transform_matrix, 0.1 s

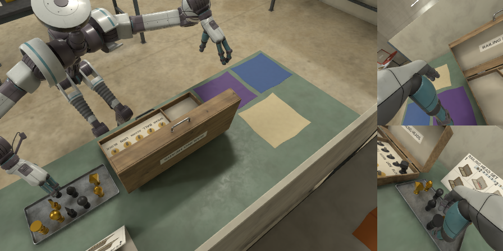R 609 -523 99, 1 -1 -100, 98 19 0, 53, tips 21 21 153, 29 95 154, 6 95 154. L 752 369 308, 0 0 -100, -100 0 0, 119, tips 22 14 152, 30 -130 154, 6 -130 154. Base. Camera 1358 -429 1056, -43 43 -79, 74 67 -4
right matrix: -0.192 0.981 0.006 0.609 0.981 0.192 -0.008 -0.523 -0.009 0.004 -1.000 0.099; gripper: 0.053; thumb: 0.021 0.021 0.153; index: 0.029 0.095 0.154; middle: 0.006 0.095 0.154
left matrix: 0.000 -1.000 0.000 0.752 -1.000 0.000 0.000 0.369 0.000 0.000 -1.000 0.308; gripper: 0.119; thumb: 0.022 0.014 0.152; index: 0.030 -0.130 0.154; middle: 0.006 -0.130 0.154
base: 0.000 0.000 0.000

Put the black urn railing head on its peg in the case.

right matrix: -0.191 0.982 0.006 0.609 0.982 0.191 -0.008 -0.523 -0.009 0.004 -1.000 0.086
